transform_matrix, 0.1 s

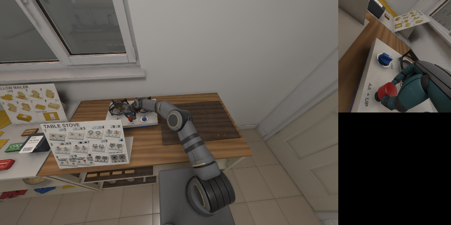R 565 389 100, 3 7 -100, 43 90 8, 15, tips 13 20 104, 13 57 105, 5 38 53. Base. Head -6 49. Camera 18 152 754, 66 -7 -75, -10 -100 0
matrix: -0.904 0.427 0.030 0.565 0.428 0.901 0.069 0.389 0.002 0.075 -0.997 0.100; gripper: 0.015; thumb: 0.013 0.020 0.104; index: 0.013 0.057 0.105; middle: 0.005 0.038 0.053
base: 0.000 0.000 0.000
head: -0.099 0.851

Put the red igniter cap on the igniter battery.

matrix: -0.904 0.427 0.030 0.565 0.428 0.901 0.069 0.389 0.002 0.075 -0.997 0.091; gripper: 0.000; thumb: 0.013 0.031 0.102; index: 0.015 0.047 0.102
